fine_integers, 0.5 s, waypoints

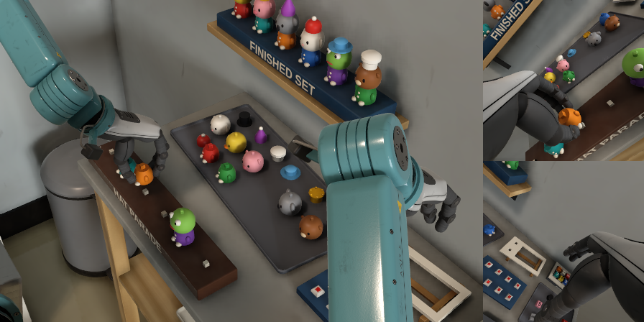R 570 -274 250, 0 0 -100, 100 0 0, 96, tips 15 -12 123, 21 106 124, 4 106 125. L 452 180 82, 0 0 -100, -100 -1 0, 26, tips 14 -24 124, 24 -65 126, 7 -66 125. Base. Camera 120 -591 832, 43 61 -66, 82 -57 0
56959,-27354,25006,-22209,-22216,-2,9600,1503,-1201,12308,2121,10562,12425,404,10631,12533,45203,17977,8174,-22297,22112,-28,2608,1445,-2408,12420,2388,-6460,12569,665,-6572,12475,0,0,0

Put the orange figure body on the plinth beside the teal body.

56969,-27366,25000,-22211,-22217,1,9600,1500,-1198,12309,2123,10560,12426,403,10630,12534,45139,18194,7378,-22689,21733,70,1143,1606,-3733,12129,2247,-5651,12356,648,-6084,12292,5,0,-1
